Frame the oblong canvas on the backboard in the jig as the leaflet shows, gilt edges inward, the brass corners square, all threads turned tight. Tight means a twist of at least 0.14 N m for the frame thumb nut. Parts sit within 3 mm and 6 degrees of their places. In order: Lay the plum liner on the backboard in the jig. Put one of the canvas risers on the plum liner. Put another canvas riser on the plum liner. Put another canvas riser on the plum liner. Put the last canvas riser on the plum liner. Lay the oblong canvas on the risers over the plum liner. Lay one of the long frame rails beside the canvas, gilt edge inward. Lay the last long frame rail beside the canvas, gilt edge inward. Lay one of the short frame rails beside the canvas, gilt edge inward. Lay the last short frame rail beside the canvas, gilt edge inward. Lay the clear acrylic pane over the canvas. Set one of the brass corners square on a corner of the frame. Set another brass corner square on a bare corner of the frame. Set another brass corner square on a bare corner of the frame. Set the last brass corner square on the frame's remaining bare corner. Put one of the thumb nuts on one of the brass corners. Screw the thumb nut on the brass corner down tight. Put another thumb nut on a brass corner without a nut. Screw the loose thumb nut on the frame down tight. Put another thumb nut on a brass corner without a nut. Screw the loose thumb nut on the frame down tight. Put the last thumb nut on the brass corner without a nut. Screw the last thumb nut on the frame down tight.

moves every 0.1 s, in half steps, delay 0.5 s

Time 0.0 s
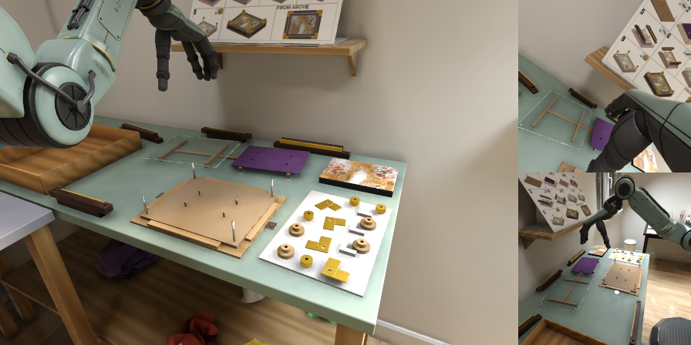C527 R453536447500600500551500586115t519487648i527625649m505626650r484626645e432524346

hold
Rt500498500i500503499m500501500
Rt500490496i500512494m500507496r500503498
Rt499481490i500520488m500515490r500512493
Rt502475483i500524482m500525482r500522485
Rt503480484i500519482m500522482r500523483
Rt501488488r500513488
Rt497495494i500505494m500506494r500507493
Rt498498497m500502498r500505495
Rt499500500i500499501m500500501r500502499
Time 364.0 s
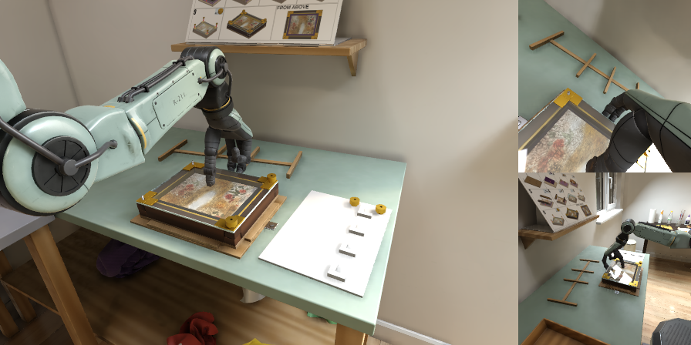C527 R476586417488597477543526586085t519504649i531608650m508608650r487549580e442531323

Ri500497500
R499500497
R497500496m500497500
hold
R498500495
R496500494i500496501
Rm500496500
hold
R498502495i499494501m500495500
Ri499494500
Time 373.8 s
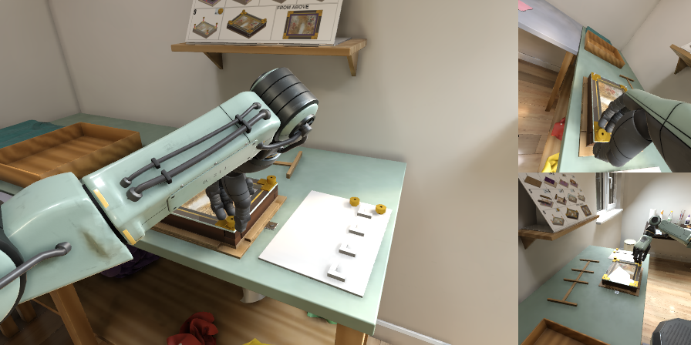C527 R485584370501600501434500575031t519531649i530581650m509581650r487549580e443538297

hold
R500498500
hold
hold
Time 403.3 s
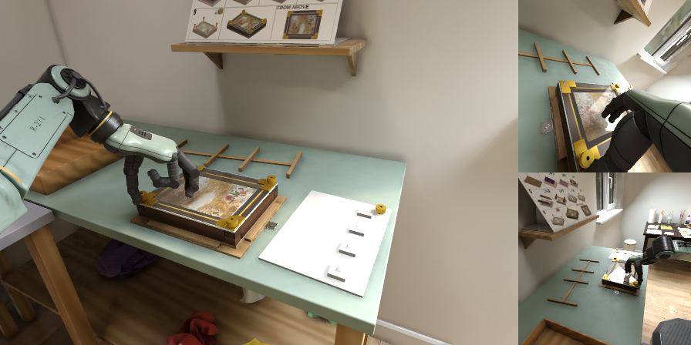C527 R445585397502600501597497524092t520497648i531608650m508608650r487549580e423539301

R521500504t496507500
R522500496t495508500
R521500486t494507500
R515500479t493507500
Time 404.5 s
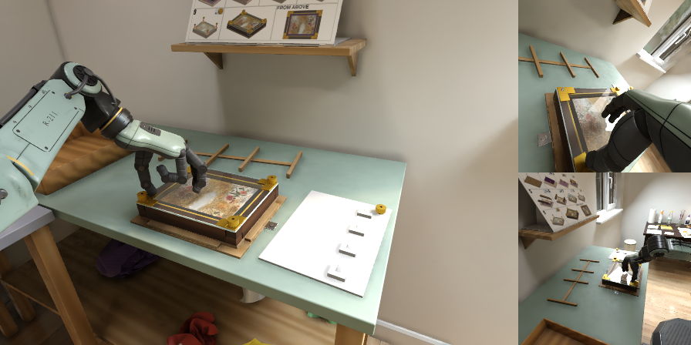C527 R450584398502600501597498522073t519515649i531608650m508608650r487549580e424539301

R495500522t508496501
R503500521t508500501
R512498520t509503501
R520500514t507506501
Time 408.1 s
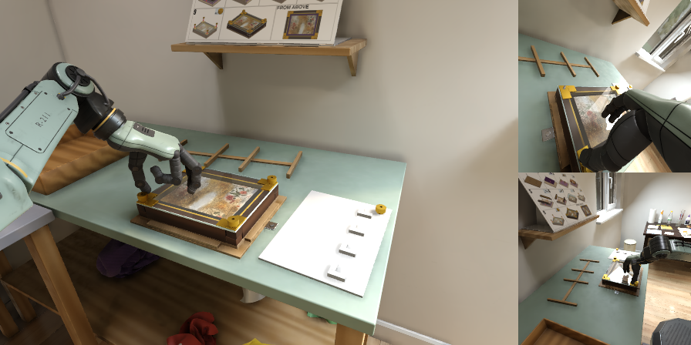C527 R447584399502600502598498521077t536511649i531608650m508608650r487549580e424539302

R504498529t465493496
R504498524t468495495
R505496512t476497495
R504496500t483499496
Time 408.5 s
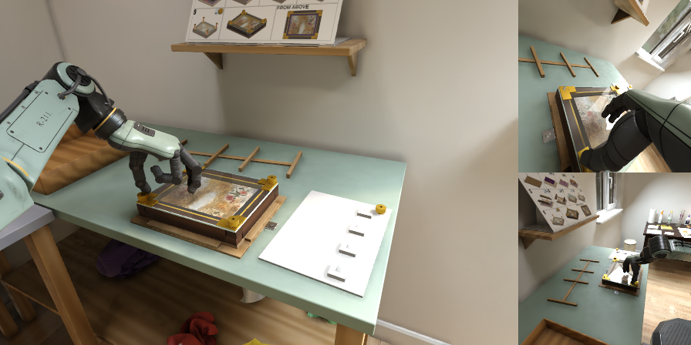C527 R447584399502600502598498520078t534510649i531608650m508608650r487549580e424539302

Rt486500496
Rt488501497
Rt491501498
Rt493500498
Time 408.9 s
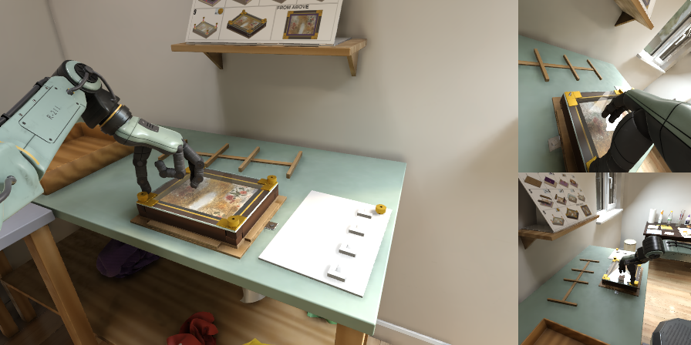C527 R448584406503600501598497521085t509503648i531608650m508608650r487549580e423537309

Rt495500499
R506502487t498500500
R519502480t500499500
R529502470t501501500
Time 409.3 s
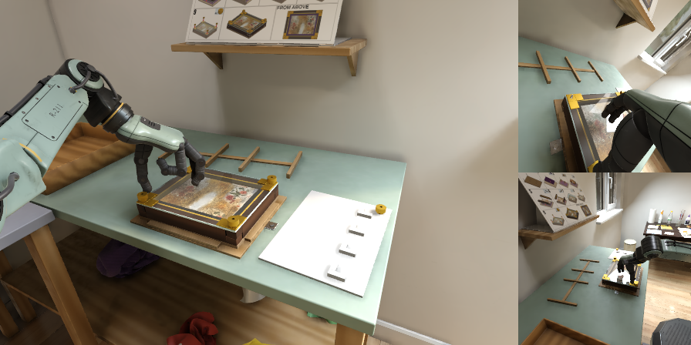C527 R448584407503600501598497522085t507504647i531608650m508608650r487549580e423537310

R523502458t499502500
R510500454t501502500
R491500460t506501501
R476500468t507501501
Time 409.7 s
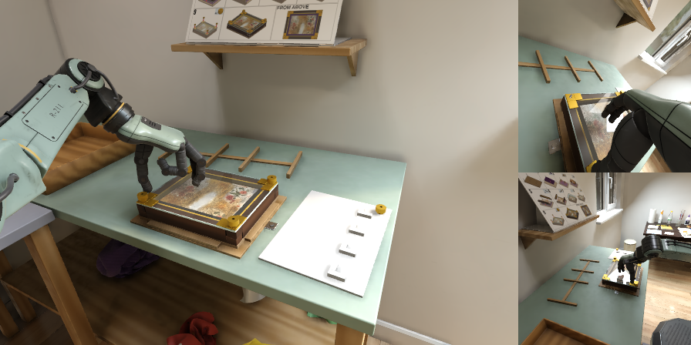C527 R450583405502600501597498522087t513502648i531608650m508608650r487549580e424537308

R465502480
R460502495
R458500517
R463500529
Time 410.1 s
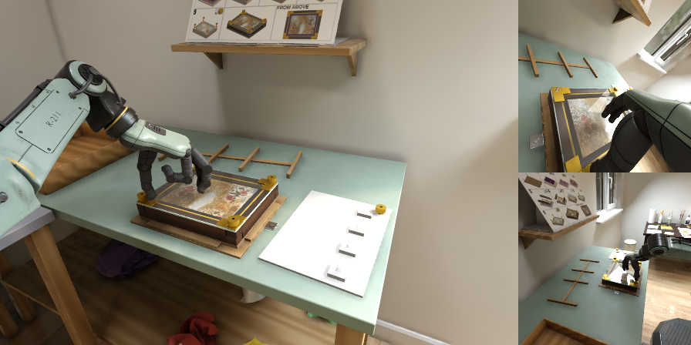C527 R452584396502600501597498523084t514504648i531608650m508608650r487549580e425539299

R480500521
hold
hold
hold
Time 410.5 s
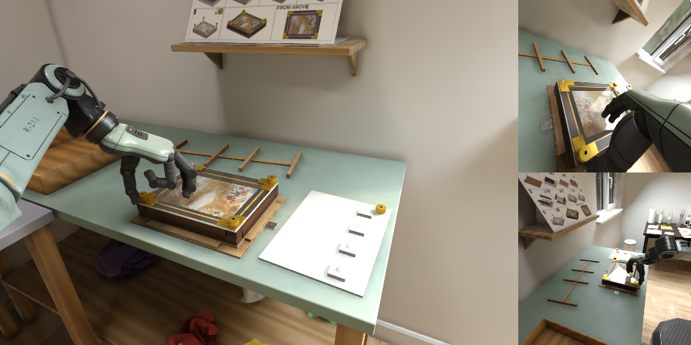C527 R443584395503600501597497524084t519505649i531608650m508608650r487549580e423539299

hold
hold
R487500496499470502500t501503500i500499500m500498500
R477500488499438502500t501506500i500495500m500494500
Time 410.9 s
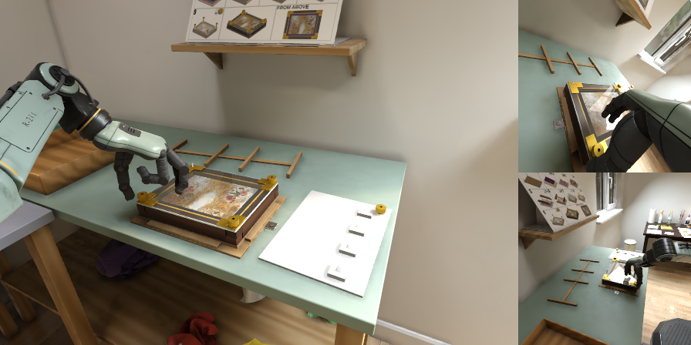C527 R441584398502600500597498524084t519505649i531608650m508608650r487549580e422539302

R479500485499428502500t500509500i500492500m500491500
R482498487501428503500t500511500i500490500m500489500
R485498490501430503500t500511500i500490500m500489500
R486500493500432500500t500511500i500489500m500489500
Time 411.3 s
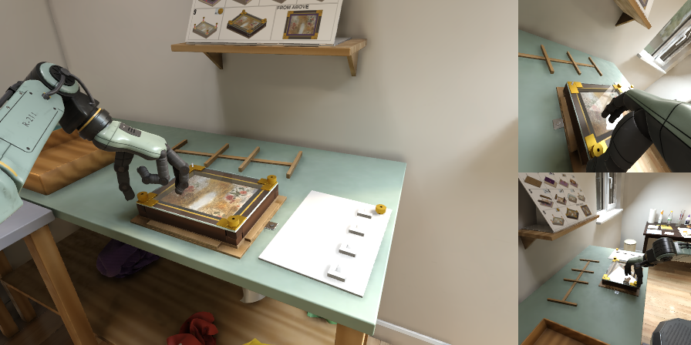C527 R440584398502600500595498533083t519505649i531607650m508607650r487549580e423539299

R491500496500438500500t500509500i500489500m500490500
R499500497502444501500t500509500i500489500m500490500
R504500497502446501500t500508500i500494500m500495500
R503500499501446503500t500502500i500495500m500496500
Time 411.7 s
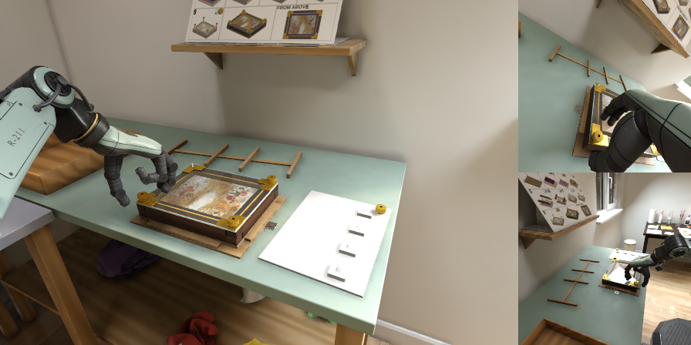C527 R435584395500600500564500577059t520517649i531596650m508595650r487549580e425541285

R503500499499446502500t500503500
R504500500500446500500i500497499m500497499
R504500502500444500500t499500500i500500499m500499500
R504498502500442500500t500501500
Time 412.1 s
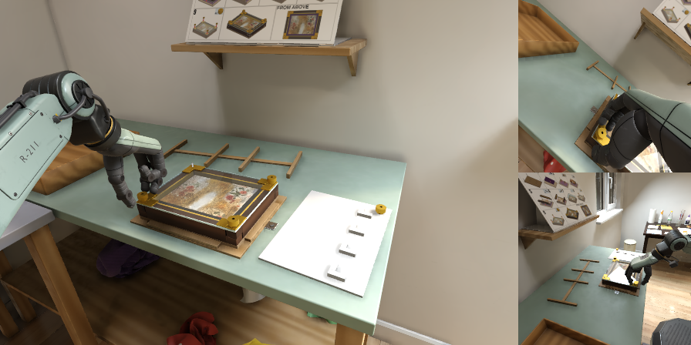C527 R434584394501600500524500597035t520529649i531583650m508583650r487549580e425541279

R504500502499440502500m500501500
R504500502499434502500t500501500i500500501
R504500502500430500500
R504500502498430499500
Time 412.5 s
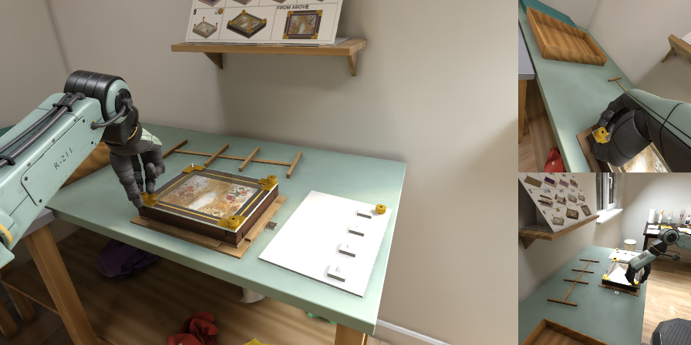C527 R435584394501600500481500598030t520531649i531580649m508580650r487549580e426541283

R501500503497428501500
R501500503497428501500
R503500504498428499500
R502500505498428499500
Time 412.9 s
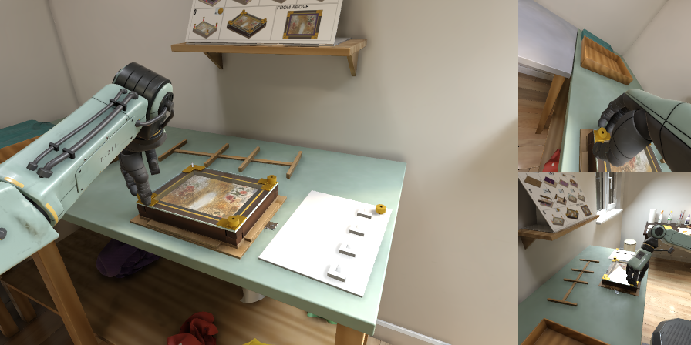C527 R435584395500600501442500581030t519531649i531581650m508581650r487549580e428540291

R496500503497428501500
R493498501496430500500
R493498501498452499500
R496500500498482499500
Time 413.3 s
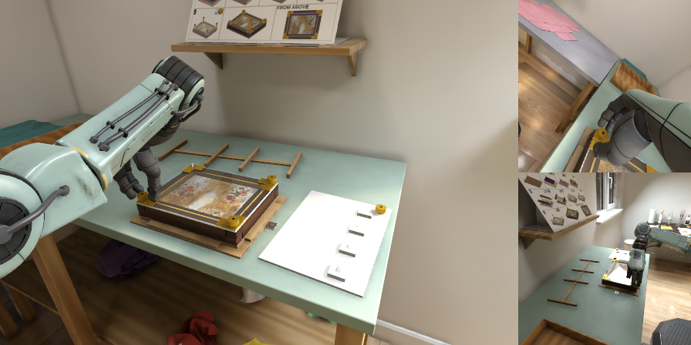C527 R436584395500600501405500532030t519531649i531581650m508581650r487549580e436536310

hold
hold
hold
hold
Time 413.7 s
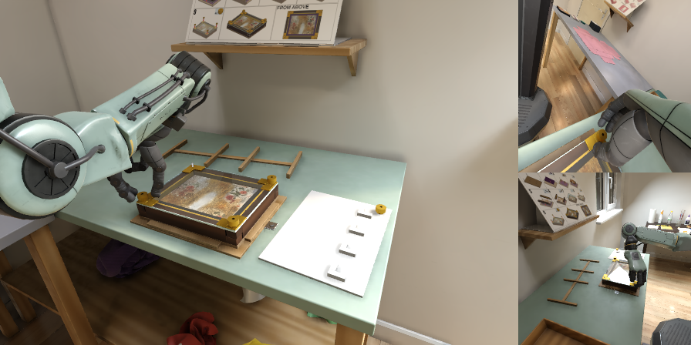C527 R435584396500600501401500485030t519531649i531581650m508581650r487549580e439531324

R500504500t500503500i500496500m500498500
R500506500t500505500i500493500m500496500
Rt500505500m500496500
Rt500505500i500493499m500495500
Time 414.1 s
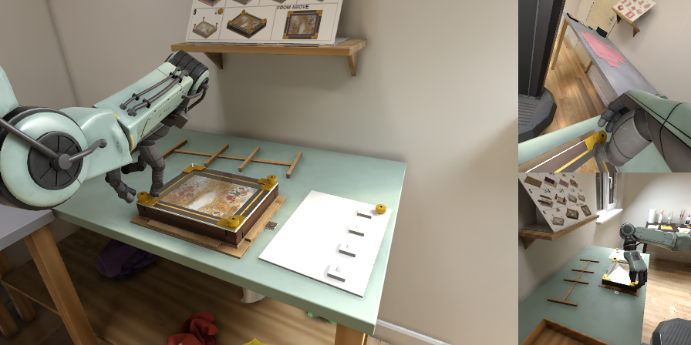C527 R435584396500600500401500483030t519531649i531581650m508581650r487549580e439531324

Rt500504500i500493499m500495500
Rt500504500i500494500m500495500
Rt500505500i499500500m500499500
Rt500508497i499497498m500497498r500500499
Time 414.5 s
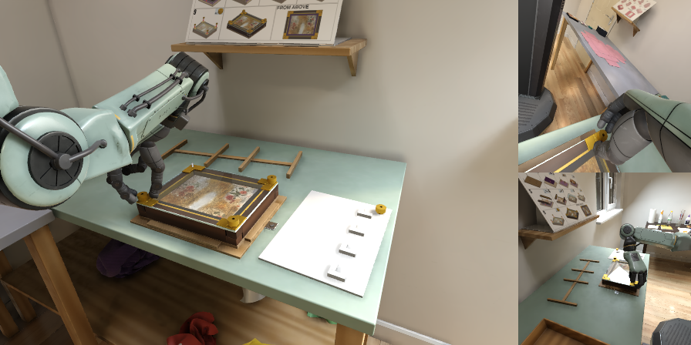C527 R435585396500600500401500483023t520535649i531576650m508578650r487549580e439531324

Rt501517494i498492496m500493496r500500496
R500502500t502520493i498489496m499491496
Rt501515495i498492497m499493497r500500496
R500500500500504500500r500500497
R503500499500520500500i499492498m500494498r500500497
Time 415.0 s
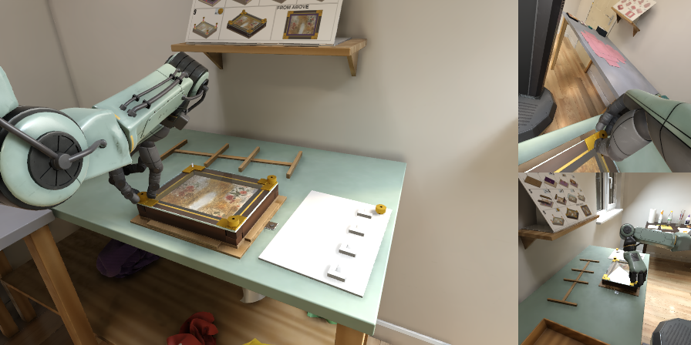C527 R435584396500600500401500483014t520539649i531571650m508574650r487549580e439531324

R504500500500538500500r500501497
R503500499501546498500t502515495m500493497r500501497
R501500498501548498500t503516494i498490496m500491496r500501497
R503500499502550501500t505519494i497490496m500490496r500501497
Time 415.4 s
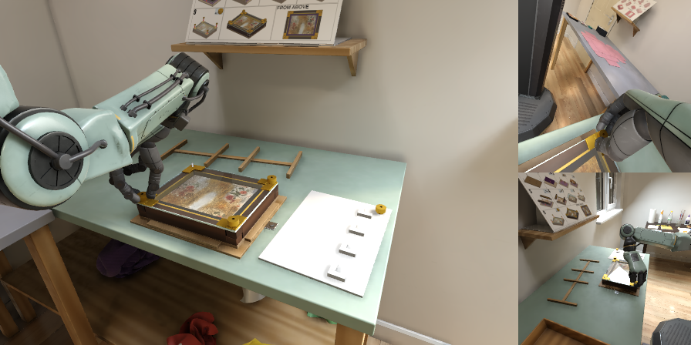C527 R435585396500600500401500483011t520541648i531570649m508573649r487549575e439531324

R503500499502548501500t506520493i497490496m500489495
R501498498501548498500t507519493m499488495r500501498
R501498498501548498500r500501499
R503500499500548500500
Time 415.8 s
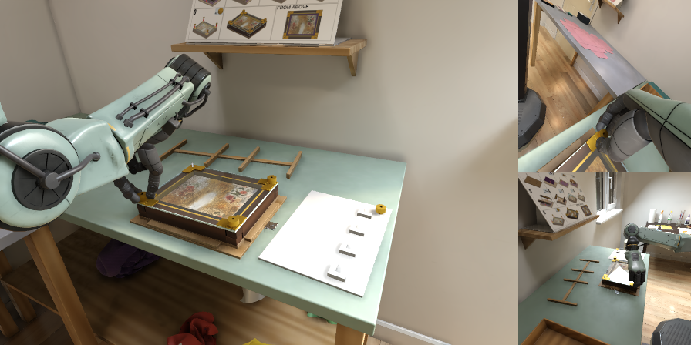C527 R435585396500600499401500513010t517542647i531569650m508573649r487550571e437535315

R503498499500550500500
R501498498501550498500t508519494i498489496
R501500498503548499500
R502498501503548499500
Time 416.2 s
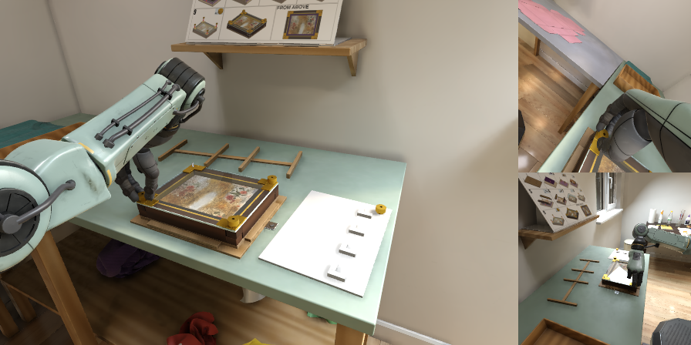C527 R435585395500600500412500548009t516543647i531569649m508574649r487551568e434538304

R501498503501546498500
R501498503501530498500t509519493i497489496
R502498501
hold
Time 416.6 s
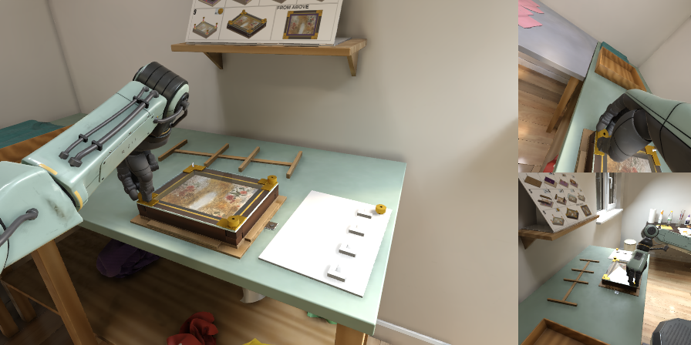C527 R435585395500600499432500574009t516543647i531569649m507574649r487551568e431540297

hold
R503498499500522500500t511523491i496488495m500487494
R502498496500544500500i496487495m500486494
R502498496501550498500t511523491
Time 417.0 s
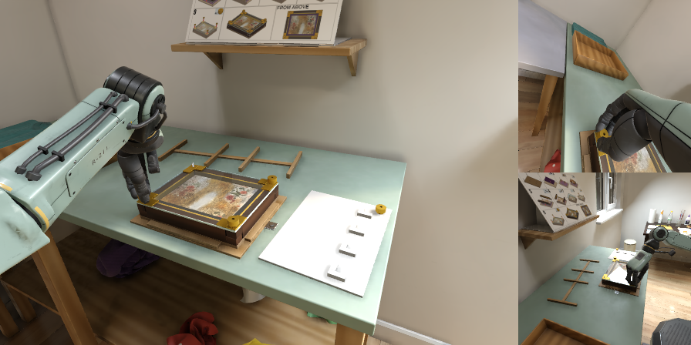C527 R434585395500600500458500591009t516543648i532568649m507574649r487551568e427541289

R502500496501552498500
R502498496501552498500
R502500496498552499500
R503500499498554499500
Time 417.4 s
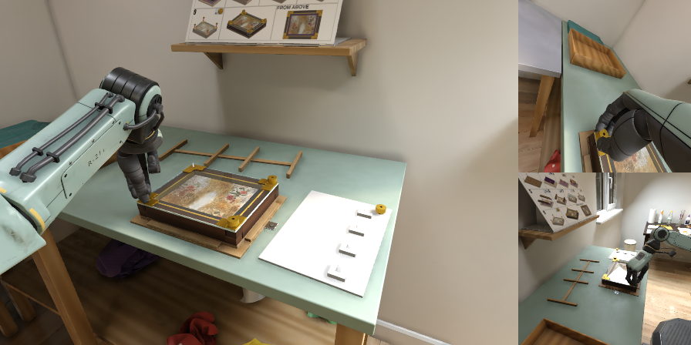C527 R434585395499600500464500593009t517543647i531569649m508574649r487551568e427541287

R504498500501550498500
R504498500501530498500t512523491i497486494m499485493
hold
R505498498498504499500
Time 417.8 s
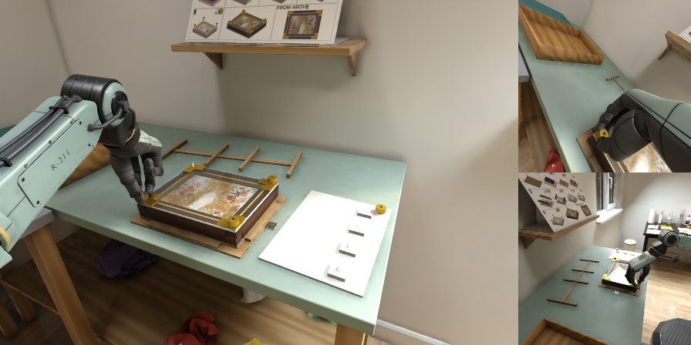C527 R434585395500600501502499600009t517543647i531569650m508574650r487551568e425541281

hold
Rt514524491
R505498498
R501500498500500500500
